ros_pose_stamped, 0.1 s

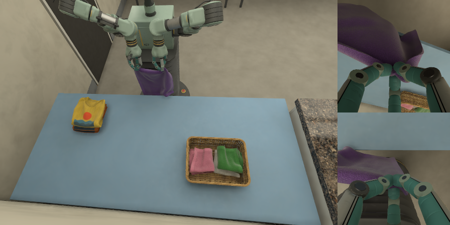R 319 -72 1021, 24 0 -97, -47 -87 -12, 0, tips 0 -7 147, 5 1 147, -9 6 148. L 317 79 1022, 24 0 -97, -75 63 -19, 4, tips 0 8 146, 5 -7 146, -12 -5 145. Base. Camera 1082 250 1835, -49 -10 -87, -9 99 -7
right_pose: {position: {x: 0.3190, y: -0.0725, z: 1.0209}, orientation: {x: -0.960, y: 0.251, z: -0.119, w: 0.030}}
right_gripper: {position: 0.0000}
right_thumb: {thumb_x: 0.0000, thumb_y: -0.0068, thumb_z: 0.1468}
right_index: {index_x: 0.0046, index_y: 0.0014, index_z: 0.1475}
right_middle: {middle_x: -0.0091, middle_y: 0.0056, middle_z: 0.1484}
left_pose: {position: {x: 0.3174, y: 0.0794, z: 1.0220}, orientation: {x: -0.426, y: 0.896, z: -0.053, w: 0.112}}
left_gripper: {position: 0.0041}
left_thumb: {thumb_x: 0.0000, thumb_y: 0.0082, thumb_z: 0.1464}
left_index: {index_x: 0.0048, index_y: -0.0072, index_z: 0.1461}
left_middle: {middle_x: -0.0123, middle_y: -0.0050, middle_z: 0.1448}
base: {forward: 0.0000, left: 0.0000, turn_left: 0.000}

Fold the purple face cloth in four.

right_pose: {position: {x: 0.3203, y: -0.0724, z: 1.0073}, orientation: {x: -0.960, y: 0.251, z: -0.118, w: 0.030}}
right_gripper: {position: 0.0522}
right_thumb: {thumb_x: 0.0000, thumb_y: 0.0256, thumb_z: 0.1225}
right_index: {index_x: -0.0344, index_y: -0.0196, index_z: 0.1063}
right_middle: {middle_x: 0.0331, middle_y: -0.0188, middle_z: 0.1058}
left_pose: {position: {x: 0.3189, y: 0.0802, z: 1.0077}, orientation: {x: -0.427, y: 0.896, z: -0.050, w: 0.109}}
left_gripper: {position: 0.0386}
left_thumb: {thumb_x: 0.0000, thumb_y: -0.0232, thumb_z: 0.1232}
left_index: {index_x: -0.0281, index_y: 0.0165, index_z: 0.1103}
left_middle: {middle_x: 0.0229, middle_y: 0.0130, middle_z: 0.1139}
base: {forward: 0.0000, left: 0.0001, turn_left: 0.000}
